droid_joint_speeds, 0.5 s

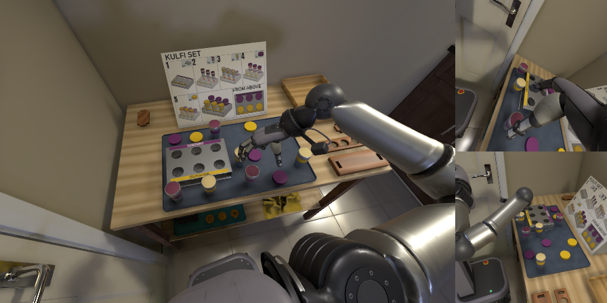R joints 110 95 81 129 -59 -70 -23, 331 -193 1013, -19 11 -98, 51 86 0, 81, tips 13 -11 103, 20 89 104, 5 90 105, -8 33 55. Torso joints 763. Base. Head -19 55. Camera 118 -26 1424, 54 -19 -82, -33 -94 0

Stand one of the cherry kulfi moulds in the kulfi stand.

[0.04, -0.01, 0.05, 0.11, -0.43, 0.12, 0.37, 0.00, 0.000, 0.000, 0.000, 0.000, 0.000, 0.000, 0.000, 0.000, 0.000, 0.000, 0.000, 0.000, 0.000, 0.000, 0.000, 0.000, 0.00, 0.00]
